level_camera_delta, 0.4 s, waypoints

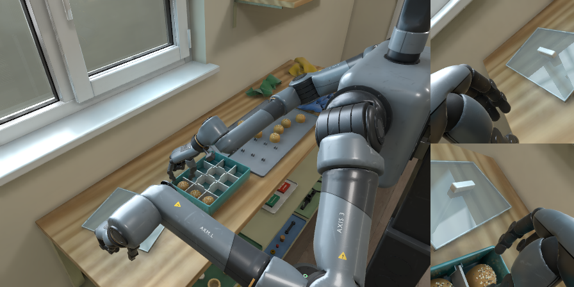R -126 727 805, -5 100 1, -100 -5 5, 25, tips 17 17 124, 26 74 125, 6 44 67, -13 42 59. L -222 633 446, 0 100 0, 77 0 -64, 29, tips 17 -24 123, 26 -70 125, 6 -70 124, -13 -40 67. Base. Camera 801, -1 59 81, 100 1 0

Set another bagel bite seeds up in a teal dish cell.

R609479597500495498500t500500500i500502500m500500508r500499507 L500500500500500500501t500500500i500500499m500500500r500500500 B500500500
